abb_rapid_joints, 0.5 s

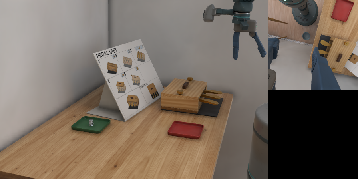R joints -41 12 120 0 48 41, 357 280 259, 0 0 -100, 0 100 0, 90. Torso joints 253. Base. Camera -1143 123 561, 89 36 -30, 38 -93 2
MoveAbsJ [-40.7,11.7,119.9,-0.1,48.4,40.8], vmax, fine, tool0;
g_MoveTo 90.0;
Set_torso [252.8];
Set_base [0.0,0.0,0.0];

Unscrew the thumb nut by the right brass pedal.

Set_base [17.4,4.2,0.2];
